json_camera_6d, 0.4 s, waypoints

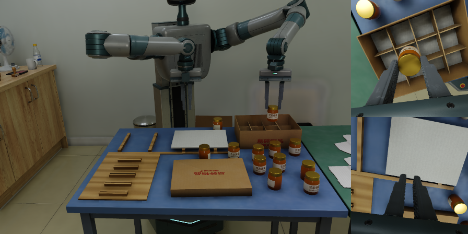R 50 -44 1318, 5 94 35, 100 -2 -8, 14. L 434 -49 1337, 5 94 34, -96 -5 27, 42. Base. Camera 603, -5 -94 -35
{"right": {"position": [0.050, -0.044, 1.318], "rotation": [0.067, -0.352, 0.934, 0.997, -0.021, -0.080], "gripper": 0.014}, "left": {"position": [0.434, -0.049, 1.337], "rotation": [-0.272, 0.344, -0.899, -0.961, -0.046, 0.273], "gripper": 0.042}, "base": [0.000, 0.000, 0.000]}

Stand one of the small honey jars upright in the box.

{"right": {"position": [0.050, -0.044, 1.317], "rotation": [0.068, -0.351, 0.934, 0.997, -0.022, -0.080], "gripper": 0.014}, "left": {"position": [0.443, -0.053, 1.350], "rotation": [-0.324, 0.346, -0.880, -0.945, -0.068, 0.321], "gripper": 0.030}, "base": [0.000, 0.000, 0.000]}
